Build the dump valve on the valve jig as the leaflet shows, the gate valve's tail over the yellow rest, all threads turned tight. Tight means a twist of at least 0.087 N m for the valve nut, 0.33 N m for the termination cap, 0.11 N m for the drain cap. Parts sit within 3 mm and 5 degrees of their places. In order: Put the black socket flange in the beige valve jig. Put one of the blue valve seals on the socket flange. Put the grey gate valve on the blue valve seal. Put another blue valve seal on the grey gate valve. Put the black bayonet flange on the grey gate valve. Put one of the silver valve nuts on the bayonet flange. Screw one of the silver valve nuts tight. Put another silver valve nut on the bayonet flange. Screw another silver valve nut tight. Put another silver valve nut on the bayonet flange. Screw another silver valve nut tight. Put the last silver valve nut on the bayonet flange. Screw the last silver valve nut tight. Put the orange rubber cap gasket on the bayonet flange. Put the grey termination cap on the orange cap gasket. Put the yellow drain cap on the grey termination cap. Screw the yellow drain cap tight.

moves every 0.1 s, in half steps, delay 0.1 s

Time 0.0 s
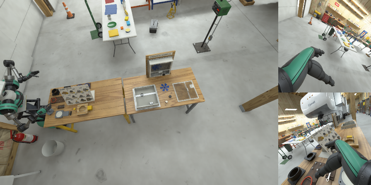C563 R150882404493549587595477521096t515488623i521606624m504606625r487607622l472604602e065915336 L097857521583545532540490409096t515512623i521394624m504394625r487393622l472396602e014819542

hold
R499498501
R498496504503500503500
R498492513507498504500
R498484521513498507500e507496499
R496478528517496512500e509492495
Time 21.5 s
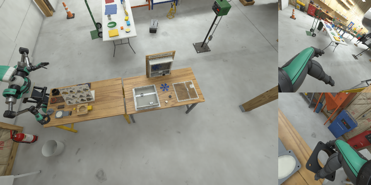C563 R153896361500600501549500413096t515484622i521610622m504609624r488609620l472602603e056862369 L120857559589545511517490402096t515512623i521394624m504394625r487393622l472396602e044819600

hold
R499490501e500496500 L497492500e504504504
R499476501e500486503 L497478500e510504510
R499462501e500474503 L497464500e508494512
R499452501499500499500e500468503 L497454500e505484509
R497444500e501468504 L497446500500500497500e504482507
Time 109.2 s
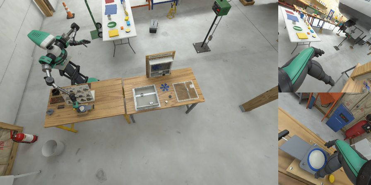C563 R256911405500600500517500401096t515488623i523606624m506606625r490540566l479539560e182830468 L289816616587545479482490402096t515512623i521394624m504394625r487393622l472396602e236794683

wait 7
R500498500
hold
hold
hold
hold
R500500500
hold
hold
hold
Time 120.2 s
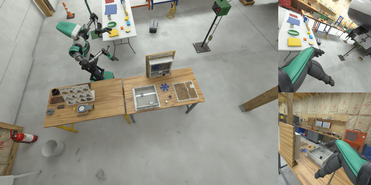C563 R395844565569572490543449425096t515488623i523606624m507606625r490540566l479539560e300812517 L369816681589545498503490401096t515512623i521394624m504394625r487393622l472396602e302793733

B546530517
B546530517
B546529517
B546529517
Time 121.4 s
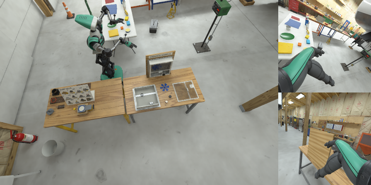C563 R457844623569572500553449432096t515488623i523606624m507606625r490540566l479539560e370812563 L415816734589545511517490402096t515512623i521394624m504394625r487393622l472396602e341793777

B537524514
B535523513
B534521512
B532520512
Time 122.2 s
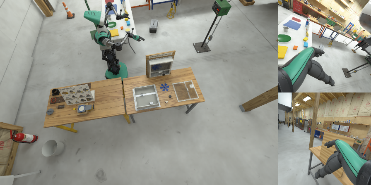C563 R486844657569572505558449437096t515488623i523606624m507606625r490540566l479539560e406812592 L435816765588545518524490404096t515512623i521394624m504394625r487393622l472396602e359793803

B522514508
B520512507
B518511506
B515509505
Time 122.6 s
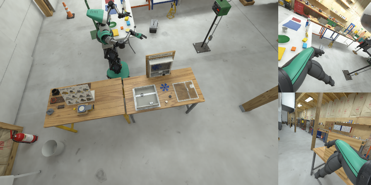C563 R494844667569572506559449438096t515488623i523606624m507606625r490540566l479539560e414812599 L440816773587545519526490404096t515512623i521394624m504394625r487393622l472396602e363793809

B513508505
B510507504
B508505503
B505503502
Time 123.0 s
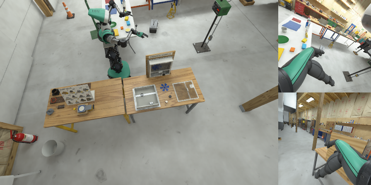C563 R498844673569572507560449438096t515488623i523606624m507606625r490540566l479539560e420812605 L444816778587545520527490404096t515512623i521394624m504394625r487393622l472396602e366793814

B503502501
hold
B502500500
B503499500
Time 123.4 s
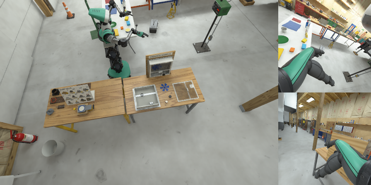C563 R499844674569572508560449439096t515488623i523606624m507606625r490540566l479539560e422812606 L444816779587545521528490404096t515512623i521394624m504394625r487393622l472396602e367793816

B505499500
B506500500
B508500500
B509499500
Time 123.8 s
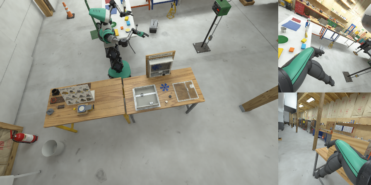C563 R501844674569572508560449439096t515488623i523606624m507606625r490540566l479539560e423812607 L446816780587545521528490404096t515512623i521394624m504394625r487393622l472396602e369793816

B511499499
B513500499
B514500499
B516499500
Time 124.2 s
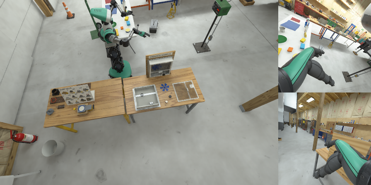C563 R506844675569572508560449438096t515488623i523606624m507606625r490540566l479539560e427812607 L451816780587545520528490404096t515512623i521394624m504394625r487393622l472396602e374793816

B518499500
B519499499
B520499499
B522498499
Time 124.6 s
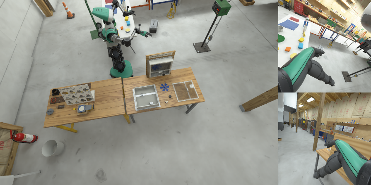C563 R513844676569572507560449438096t515488623i523606624m507606625r490540566l479539560e434812609 L459816782587545520527490404096t515512623i521394624m504394625r487393622l472396602e381793818

B524499499
B525499499
B526499499
B527498499
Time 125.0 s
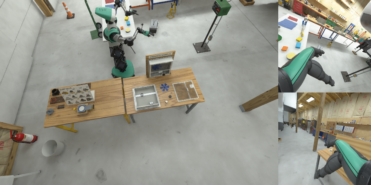C563 R523844677569572507560449438096t515488623i523606624m507606625r490540566l479539560e444812610 L469816783587545520527490404096t515512623i521394624m504394625r487393622l472396602e391793819

B529498499
B530498499
B531499499
B533499499
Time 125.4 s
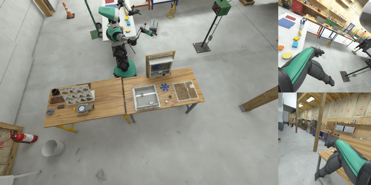C563 R535844679569572507560449438096t515488623i523606624m507606625r490540566l479539560e455812612 L481816784587545520527490404096t515512623i521394624m504394625r487393622l472396602e403793821

B534498499
B535498499
B536498498
B537498498
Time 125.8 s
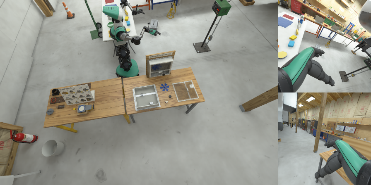C563 R549844681569572507559449438096t515488623i523606624m507606625r490540566l479539560e469812614 L495816787587545519527490404096t515512623i521394624m504394625r487393622l472396602e417793823

B538498499
B539498499
B540497498
B541497498
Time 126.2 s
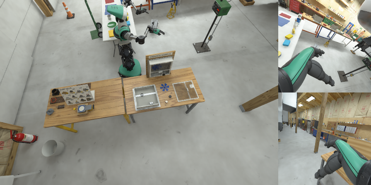C563 R565844683569572506559449438096t515488623i523606624m507606625r490540566l479539560e484812616 L512816789587545519526490404096t515512623i521394624m504394625r487393622l472396602e433793826

B542498499
B543498499
B543498498
B544498498
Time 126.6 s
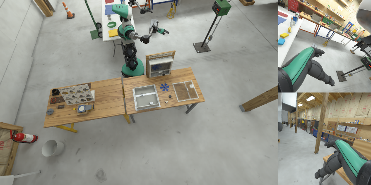C563 R582844684569572506559449437096t515488623i523606624m507606625r490540566l479539560e501812618 L529816791587545519526490404096t515512623i521394624m504394625r487393622l472396602e451793828

B544498498
B545497498
B545497498
B546497499
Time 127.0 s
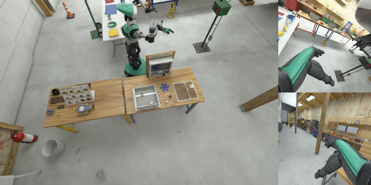C563 R602844687569572506558449437096t515488623i523606624m507606625r490540566l479539560e523812621 L551816794587545518525490404096t515512623i521394624m504394625r487393622l472396602e475793832

B546498499
B547498498
B547498498
B547497498
